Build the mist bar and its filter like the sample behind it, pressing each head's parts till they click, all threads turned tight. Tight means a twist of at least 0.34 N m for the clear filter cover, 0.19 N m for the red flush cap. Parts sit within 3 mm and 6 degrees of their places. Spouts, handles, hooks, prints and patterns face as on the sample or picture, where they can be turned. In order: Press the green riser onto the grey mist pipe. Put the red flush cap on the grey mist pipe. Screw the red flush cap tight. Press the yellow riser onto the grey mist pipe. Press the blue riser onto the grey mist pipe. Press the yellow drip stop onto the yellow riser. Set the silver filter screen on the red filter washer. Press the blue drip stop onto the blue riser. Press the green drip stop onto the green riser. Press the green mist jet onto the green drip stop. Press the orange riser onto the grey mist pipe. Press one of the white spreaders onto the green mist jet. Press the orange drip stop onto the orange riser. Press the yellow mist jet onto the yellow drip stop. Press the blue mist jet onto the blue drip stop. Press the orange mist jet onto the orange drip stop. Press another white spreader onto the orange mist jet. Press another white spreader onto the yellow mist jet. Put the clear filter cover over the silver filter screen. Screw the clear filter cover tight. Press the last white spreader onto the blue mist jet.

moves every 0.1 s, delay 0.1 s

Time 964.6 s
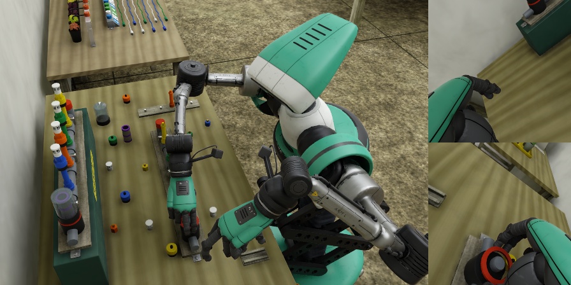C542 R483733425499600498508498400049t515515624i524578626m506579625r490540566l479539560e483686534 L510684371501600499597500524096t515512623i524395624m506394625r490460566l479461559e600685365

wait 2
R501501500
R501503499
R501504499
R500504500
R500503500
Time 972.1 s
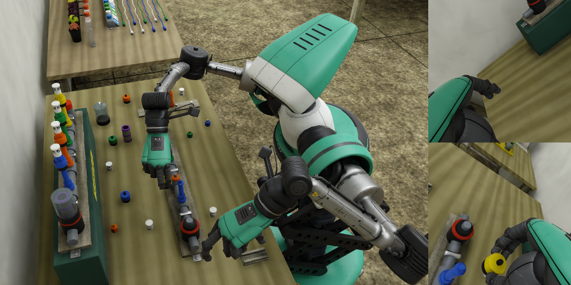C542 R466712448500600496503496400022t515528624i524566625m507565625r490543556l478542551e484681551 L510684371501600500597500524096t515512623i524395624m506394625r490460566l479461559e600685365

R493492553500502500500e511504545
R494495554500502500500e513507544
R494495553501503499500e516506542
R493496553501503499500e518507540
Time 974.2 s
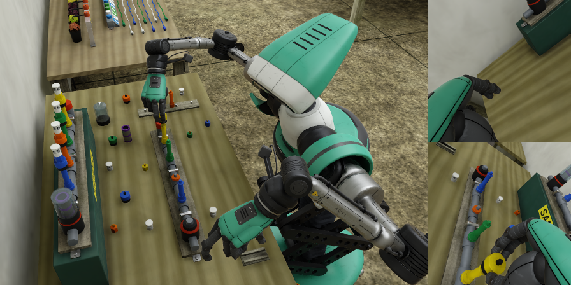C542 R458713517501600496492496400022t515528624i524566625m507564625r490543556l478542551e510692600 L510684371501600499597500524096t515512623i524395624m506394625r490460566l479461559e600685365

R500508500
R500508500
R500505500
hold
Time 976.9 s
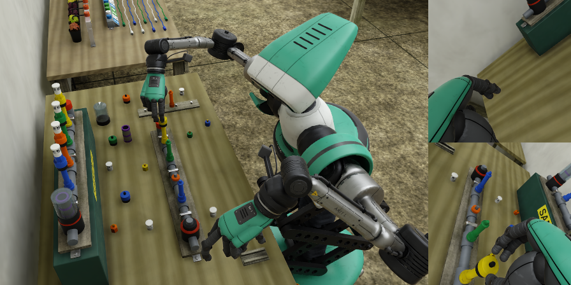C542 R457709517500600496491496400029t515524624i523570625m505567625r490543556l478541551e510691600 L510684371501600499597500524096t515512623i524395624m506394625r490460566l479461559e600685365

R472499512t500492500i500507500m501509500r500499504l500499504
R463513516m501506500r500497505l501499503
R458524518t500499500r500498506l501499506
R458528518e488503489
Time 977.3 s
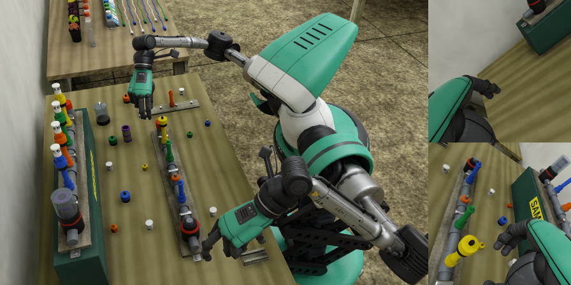C542 R445711523500600496491496400045t515517624i523577625m506576625r490541561l478540554e506691597 L510684371501600499597500524096t515512623i524395624m506394625r490460566l479461559e600685365

R461530517501500501500r500500504l500499504
R464530516l500500502
R470528513
R475524511l501500501
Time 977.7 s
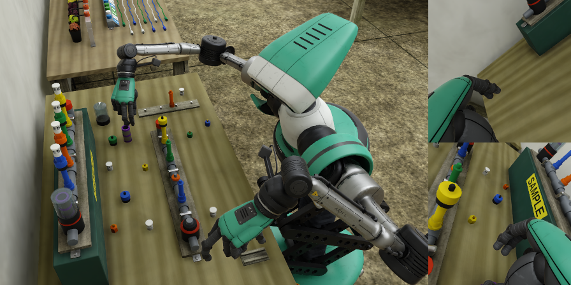C542 R429724530500600497492497400045t515517624i523577625m506576625r490540565l478539559e501693592 L510684371501600499597500524096t515512623i524395624m506394625r490460566l479461559e600685365

R482518508
R488512505
R495505502
R499502501
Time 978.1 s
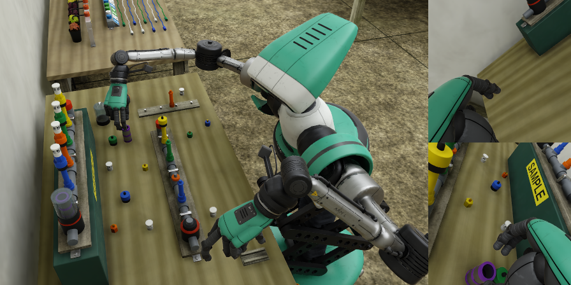C542 R422730533500600497492497400045t515517624i523577625m506576625r490540566l479539559e497695588 L510684371501600499597500524096t515512623i524395624m506394625r490460566l479461559e600685365

hold
hold
R500509500t500503500i500497500m500497500
R500518500t500505500i500495500m500495500
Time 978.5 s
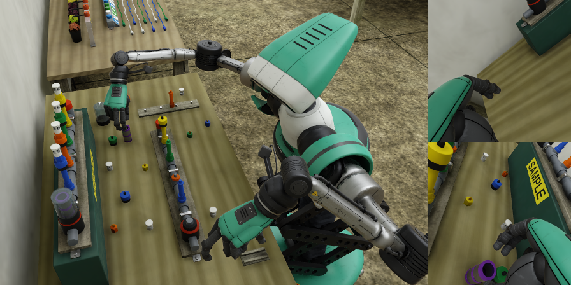C542 R422731533500600497492497400045t515517624i523577625m506576625r490540566l479539559e497695588 L510684371501600499597500524096t515512623i524395624m506394625r490460566l479461559e600685365

R500521500m500495500
R500517500t500504500i500495500m500495500
R500510500t500504500i500495500m500495500
Ri500495500m500495500
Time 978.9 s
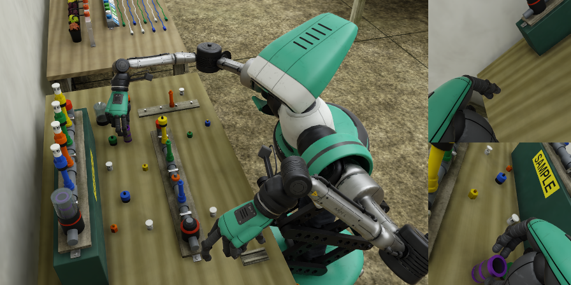C542 R422739533500600497492497400032t515522624i523570625m506570625r490540566l479539559e497698588 L510684371501600499597500524096t515512623i524395624m506394625r490460566l479461559e600685365

Rt500504500i500495500m500495500
Rt500504500i500495500m500495500
Rt500504500i500495500m500495500
Rt500499500i500497500m500498500
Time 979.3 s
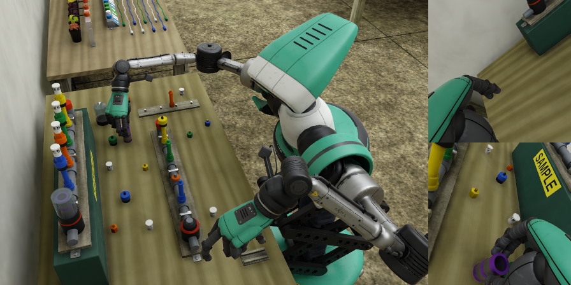C542 R422739533500600497492497400025t515525624i523565626m506565626r490540566l479539559e497698588 L510684371501600499597500524096t515512623i524395624m506394625r490460566l479461559e600685365

Rt500507498i500497499m500497498l500500499
Rt501516496i499494498m500495497r500500497l500500498
Rt502522493i499492497m500492496l500500497
Rt502520494r500500497
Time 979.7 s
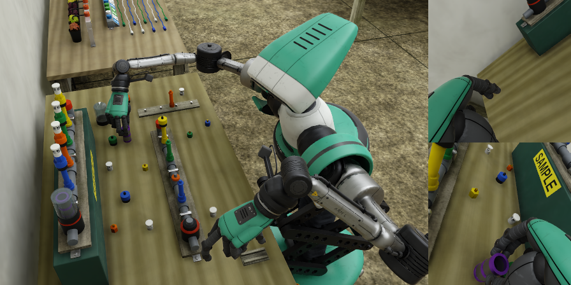C542 R422739533500600497492497400023t515526624i523564625m506564625r490540564l479539558e497698588 L510684371501600499597500524096t515512623i524395624m506394625r490460566l479461559e600685365

Ri499490497m500491497r500500497l501501497
Rr500500497
R500498500l501501498
R501491498500501500500m499490496r500500497l500500498
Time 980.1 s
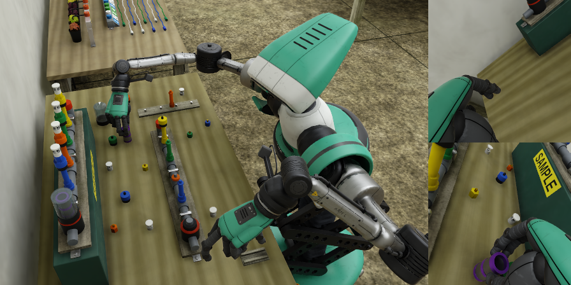C542 R422739533500600497492497400022t515527624i524564625m507564625r490540561l479540555e497698588 L510684371501600499597500524096t515512623i524395624m506394625r490460566l479461559e600685365

R501483494e499491499
R503479483500503500500r500501497l500500498
R506479471500504500500
R509481460500506500500
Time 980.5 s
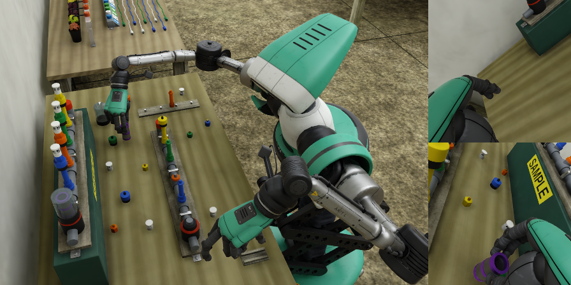C542 R423733528500600497489497401021t515527624i524564625m506564625r490540558l479540553e497696588 L510684371501600499597500524096t515512623i524395624m506394625r490460566l479461559e600685365

R510483454500507500500r500501499l500501499
R512485450499508500500e495491491
R514486450499508500500
R516486451499508500500r499501499l500501499
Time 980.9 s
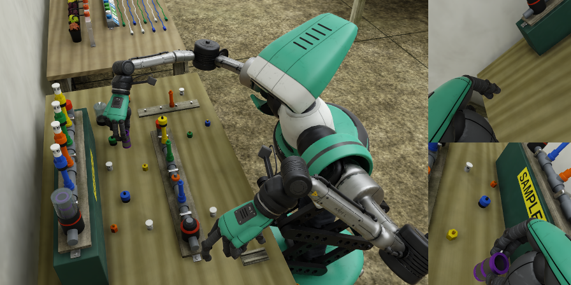C542 R427726509500600497478497402021t515527624i524564625m506564625r490541557l478541552e495693584 L510684371501600499597500524096t515512623i524395624m506394625r490460566l479461559e600685365

R518488451500508499500
R519488451499509499500e492487484
R521489452499509500500
R523489453499509500500
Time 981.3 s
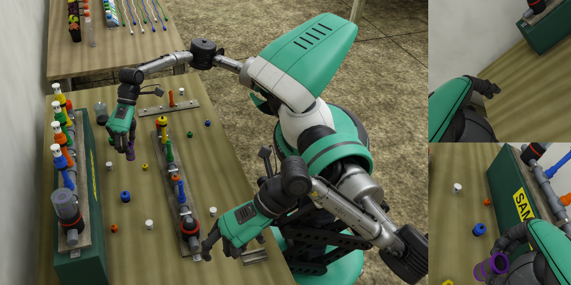C542 R434721488500600496466497406021t515527624i524564625m506564625r490542556l478542551e491689578 L510684371501600499597499524096t515512623i524395624m506394625r490460566l479461559e600685365

R525489453499508500500
R527490454499508500500
R528491455500509500500e495483477
R530492456500509500500e496480474
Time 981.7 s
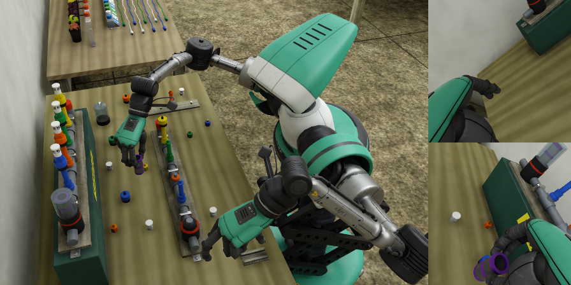C542 R444717468499600496455496411021t515527624i524564625m506564625r490542556l478542551e488684570 L510684371501600499597500524096t515512623i524395624m506394625r490460566l479461559e600685365

R531492457499509500500e497480472
R533493458499509500500
R534494459499508500500
R536495461499508500500
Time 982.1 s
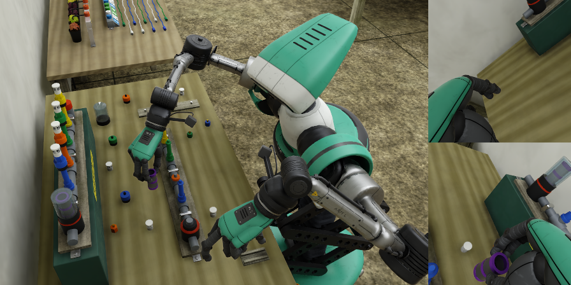C542 R457714450499600495444495417021t515527624i524564625m506564625r490542556l478542551e486675558 L510684371501600499597500524096t515512623i524395624m506394625r490460566l479461559e600685365

R537496462499509500500e503483465
R538497463499508499500e506481463
R537498466499508499500e507485462
R533500472499507500500e507489468
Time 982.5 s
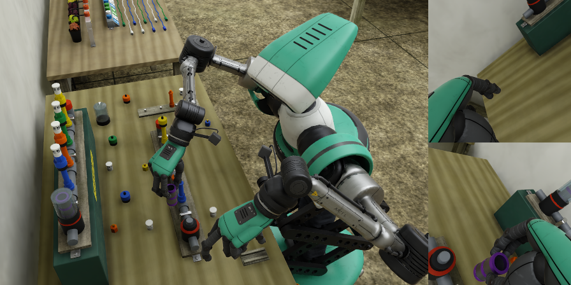C542 R472713434498600495435495424021t515527624i524564625m506564625r490542556l478542551e487669543 L510684371501600499597500524096t515512623i524395624m506394625r490460566l479461559e600685365

R527504478500505500500e506494472
R519506485500503500500e505495482
R512509491500502500500
R505506496499501500500
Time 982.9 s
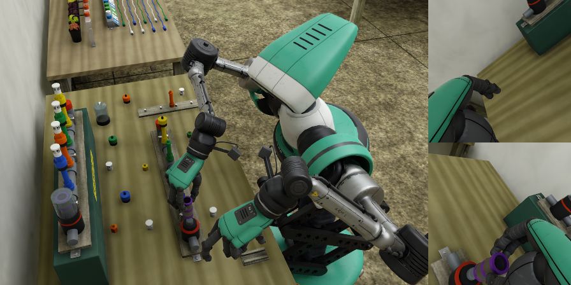C542 R482715425498600495430495429021t515527624i524564625m506564625r490542556l478542551e490665531 L510684371501600499597500524096t515512623i524395624m506394625r490460566l479461559e600685365

hold
R500500501
Ri498489497r500501500
R500500500
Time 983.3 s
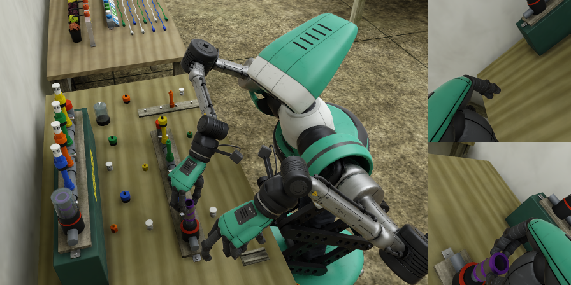C542 R483716425498600494429494429021t515527624i524564625m506564625r490542556l478542551e490665530 L510684371501600499597500524096t515512623i524395624m506394625r490460566l479461559e600685365

R499504500501500500500
R499508500
R499509501501500500500
R500509501
